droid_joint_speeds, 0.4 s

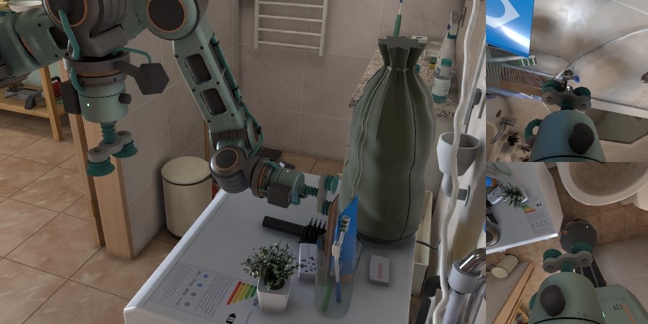R joints 139 -5 66 89 61 -49 7, 456 56 369, 0 0 -100, 0 -100 0, 40. L joints 112 10 -13 99 -69 67 33, 695 282 236, 99 -13 2, -2 1 100, 0. Torso joints 757. Camera 781 -335 638, -32 81 -49, 93 37 0

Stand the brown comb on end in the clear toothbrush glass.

[-0.01, 0.00, 0.00, 0.00, 0.00, 0.01, 0.00, 0.00, -0.32, -0.03, -0.01, -0.26, -0.10, 0.11, -0.03, 1.00, 0.004]
